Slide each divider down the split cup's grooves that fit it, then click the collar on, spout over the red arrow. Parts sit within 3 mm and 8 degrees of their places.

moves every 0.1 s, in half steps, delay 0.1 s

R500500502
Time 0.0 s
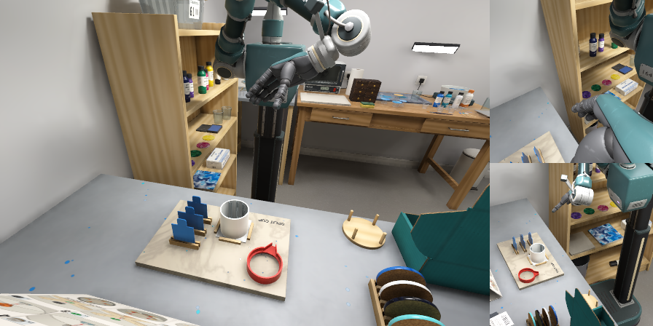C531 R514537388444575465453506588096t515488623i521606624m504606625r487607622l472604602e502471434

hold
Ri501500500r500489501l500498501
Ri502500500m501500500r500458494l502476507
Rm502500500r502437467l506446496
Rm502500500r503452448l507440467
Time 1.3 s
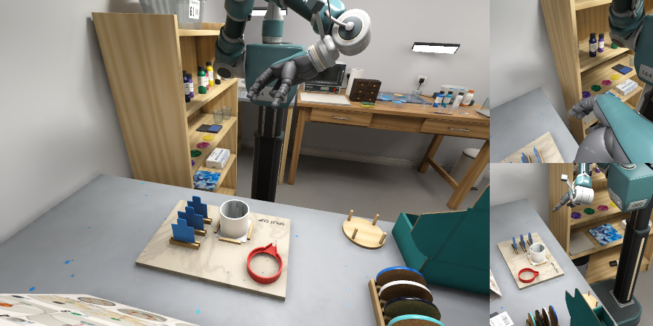C531 R515537388444575465453506588084t515496624i524593626m506597625r490540566l478539560e501471433

Rt500512500i500489500m500488500
R500498502t500513500i500489500m500488500
Rt500512500i500489500m500488500
Rt500511500i500488500m500488500
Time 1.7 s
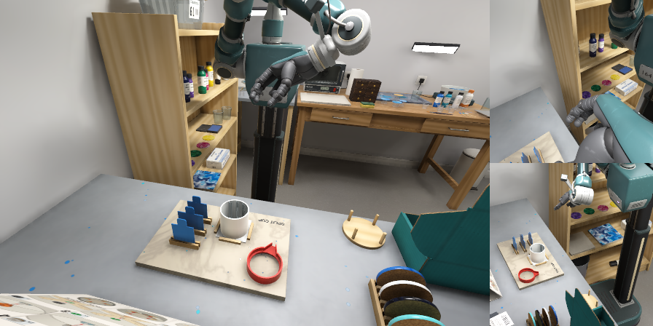C531 R514536388444575465453506588054t515512624i524579626m506582625r490540566l478539560e500471433

Rt500510500i500487500m500488500 B499504498
Rt500509500m500488500 B497511493
Rt500510500i500493500m500495500 B495521486
Rt500505500m500494500 B493531480
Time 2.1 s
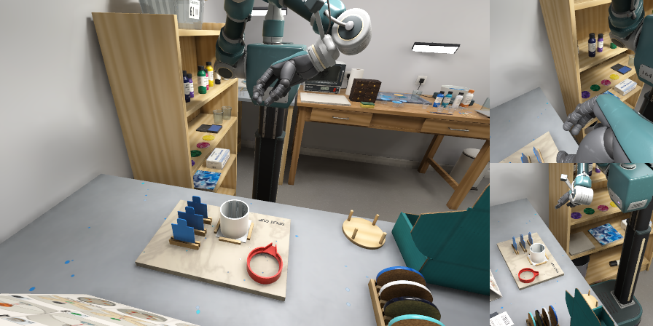C531 R515536388444575466454506589027t515524624i524565626m506567626r490540566l478539560e502471433

Rt500504500 B491539475
Rt500502499i500498499m500498499 B489546470
Rt501511497i499495498m500496498r500501498l501500498 B488552466
Rt500502500i500501500m501500500r500501500l501500500 B487557463
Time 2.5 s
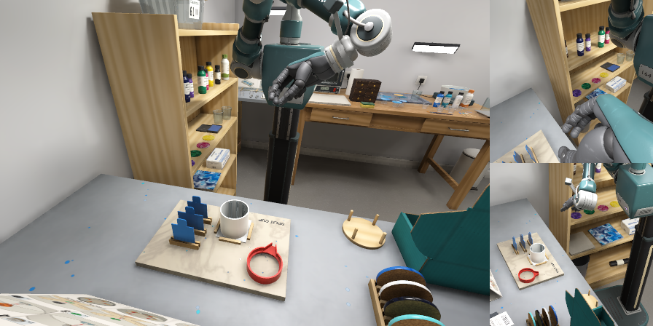C531 R525536388441575470461506592017t515530624i524561625m506563625r490540566l478539560e513471434

Rm500501501r500500501 B487560462
B487561461
B487561461
B487559461
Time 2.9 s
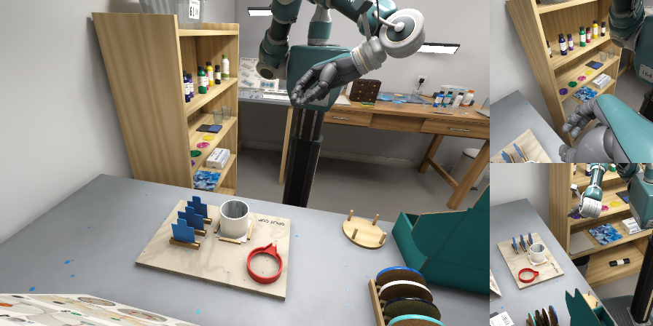C531 R539536387438575477472506596016t515532624i524563625m506563625r490540566l479539560e532471434

B488556463
B489551467
B490545471
B491537476
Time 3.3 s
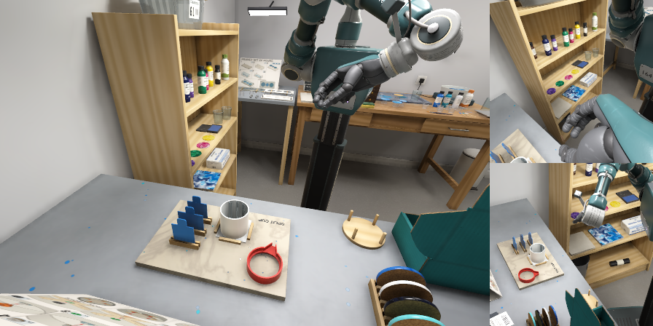C531 R551536384436575484482506598016t515531624i524563625m506563625r490540566l479539560e549471432

B493529480
B495520486
B497511493
hold
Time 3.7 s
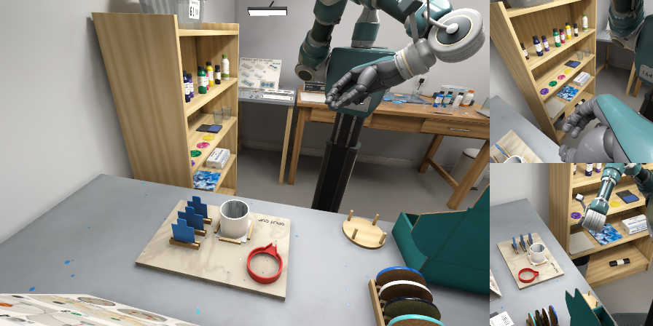C531 R557536382435575487488506599016t515531624i524563625m506563625r490540566l479539560e559471430

hold
hold
hold
hold
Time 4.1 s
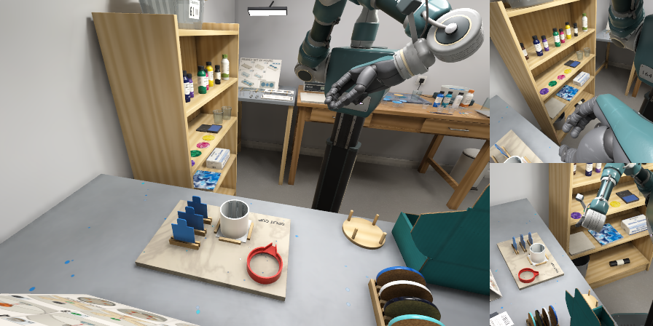C531 R556536382435575487487506599016t515531624i524563625m506563625r490540566l479539560e559471430

hold
R501502502
R502506499496500500500e490506495
R503512493492500498500e480512491
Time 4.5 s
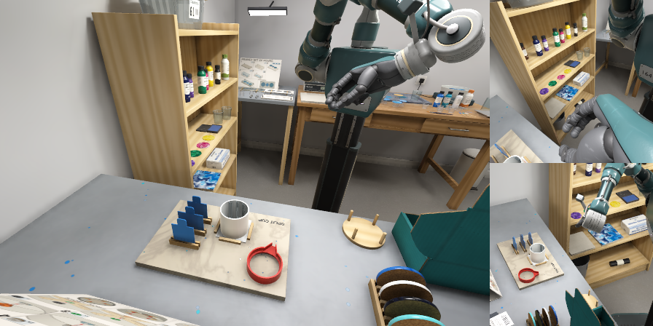C531 R557537382435575487487506599016t515531624i524563625m506563625r490540566l479539560e560471429

R502518489486500497500e472518489
R504524483482500497500e465524487
R507528481478502495500e456532483
R509532477472504494500e448538481
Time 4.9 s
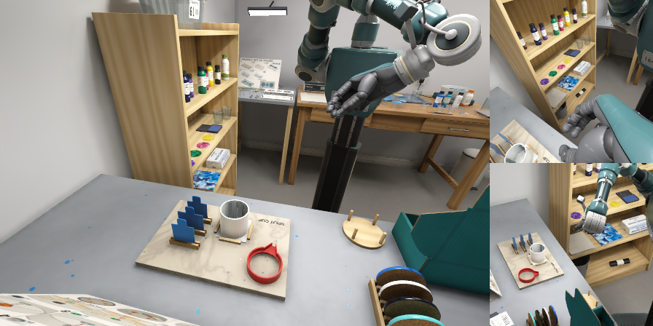C531 R557540379436574481488515598016t515531624i524563625m506563625r490540566l479539560e554475427

R511536472466506491500e440548481
R511538469460512485500e434556483
R511538465455518481500e428566484
R510536463453524478500e426576488
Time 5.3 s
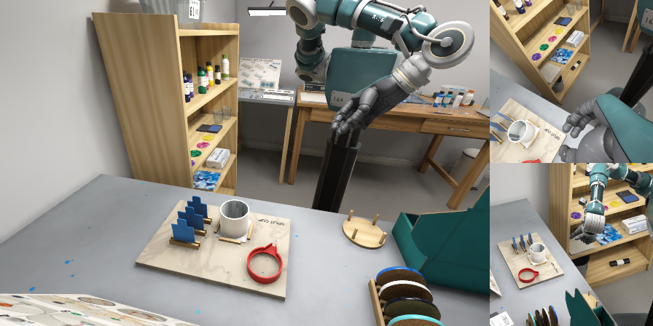C531 R559549372440572465497542591016t515531624i524563625m506563625r490540566l479539560e542484424

R506534461450532473500e424586492
R499530458446542468500e423594499
R489526457447552465500e426600507
R476524458448562462500e429610515
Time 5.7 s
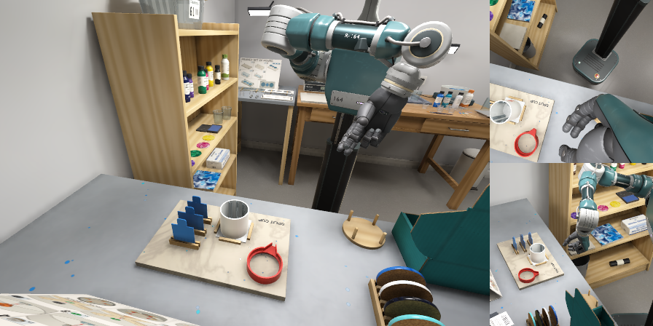C531 R560555363444569455525567570016t515531624i524563625m506563625r490540566l479539560e527501422

R463524460448570460500e431616525
R448524462449576457500e436620534
R431524466453582456500
R413528475458586456500e453614549
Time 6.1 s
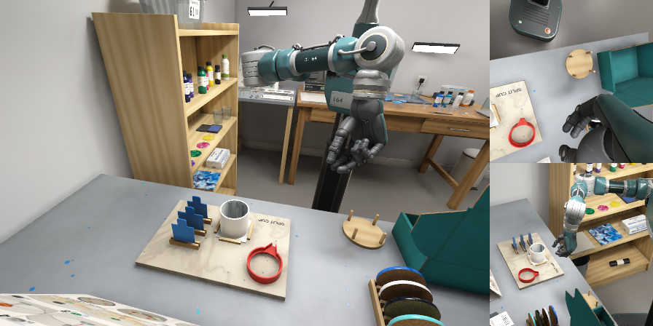C531 R550561353442570459573567511016t515531624i524563625m506563625r490540566l479539560e513525426

R399532484461588458500e463628557
R384538493464590462500e472622563
R376538503466590465500e476600567
R371542518470586467500e481590571
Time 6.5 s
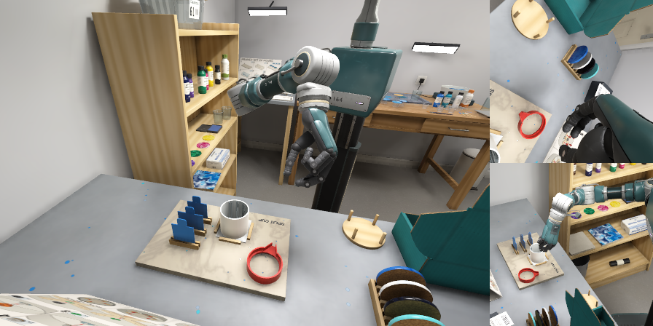C531 R527568351444580478575537445016t515531624i524563625m506563625r490540566l479539560e504549438

R372544530471582473500e485580573
R375542539474578478500e491570572
R381540545477572482500e496560569
R392536550478564488500e499550565
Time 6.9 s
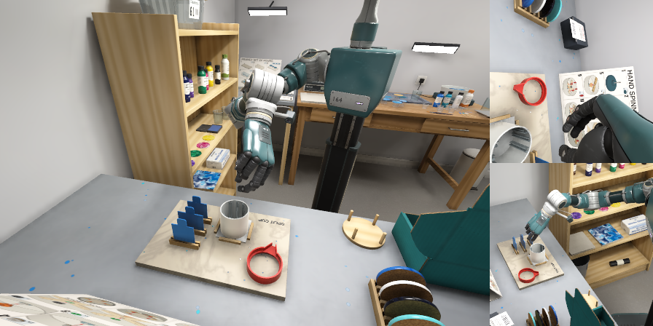C531 R499578358453588493533510406016t515531624i524563625m506563625r490540566l479539560e501566454

R403532552480554491500e500542559
R418524550484546494500e501532549
R433518543488538496500e501524539
R449514535490530499500
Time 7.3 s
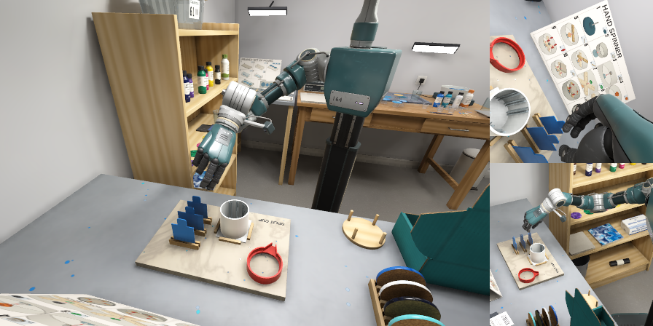C531 R479584369458591499495496400016t515531624i524563625m506563625r490540566l479539560e501576467

R467510526493520500500
R484504515496512500500
R496500505
hold
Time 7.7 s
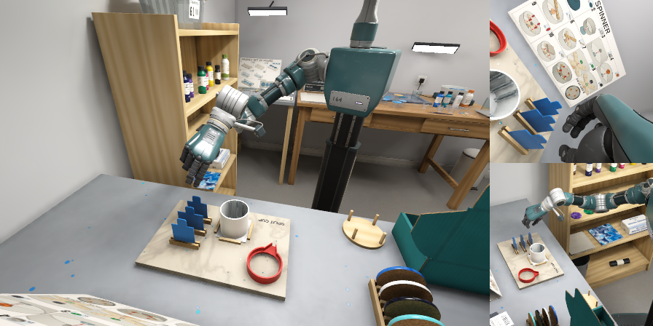C531 R472586373459591500482492402016t515531624i524563625m506563625r490540566l479539560e501578472

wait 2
R504498502
R506498501
R506498501
hold
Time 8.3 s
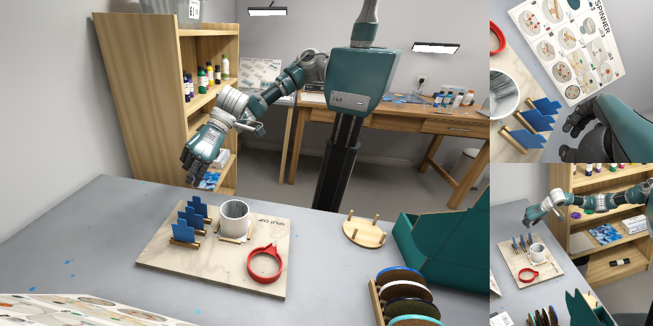C531 R472586373458591500482492402016t515531624i524563625m506563625r490540566l479539560e501578472

hold
hold
R501518497502500499500
R497538495
R497554495
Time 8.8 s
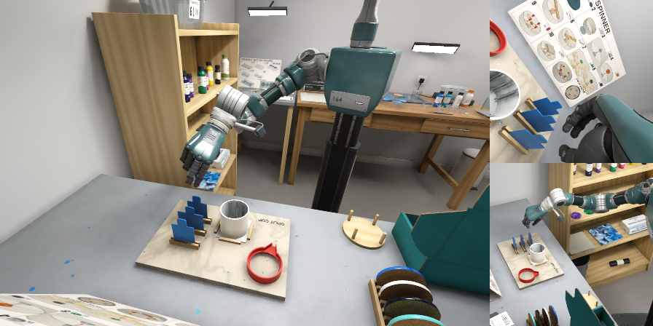C531 R472588373459591500482492402016t515531624i524563625m506563625r490540566l479539560e501579472

R500558496500498500500
R502550499
R503536501
R503518501
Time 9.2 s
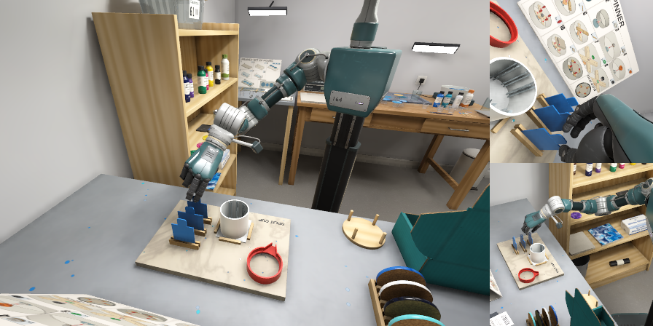C531 R471599372459591501482493402016t515531624i524563625m506563625r490540566l479539560e503582474

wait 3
R503498501
Rt500502500i500497500m500497500
Rt500505500i500495500m500495500
Ri500494500m500495500
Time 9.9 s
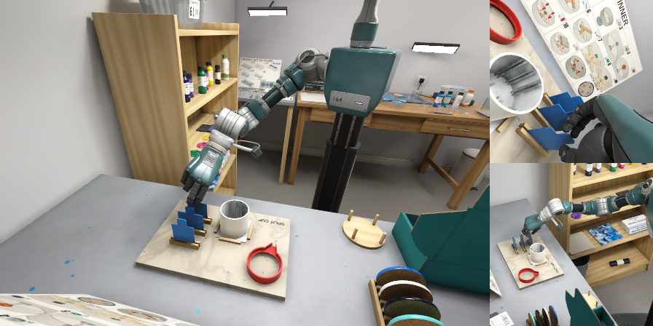C531 R471602372459591501482493402016t515532624i524562626m506562625r490540566l479539560e504583474

Rt500504500i500494500m500495500
Rt500504500i500494500m500495500
Rt500504500i500494500m500495500
Rt500504500m500495500
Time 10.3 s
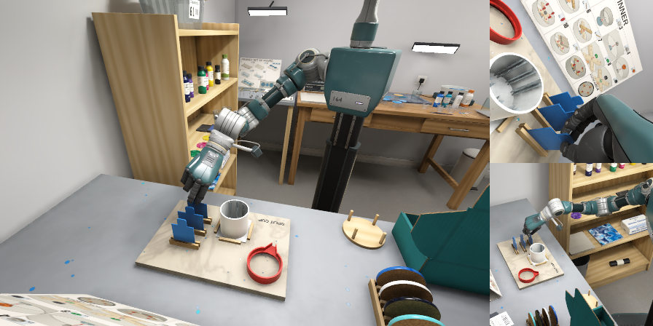C531 R471602372459591501482493402003t515537624i524555626m506556626r490540566l479539560e504583474

Rt500502499i499497499m500499499
Rt501509496i498495497m500497497r500500498l500500498
Rt502516494i498492496m500494496r500500497
R503496501t502517493i498491496m499493496r500500497l500500497
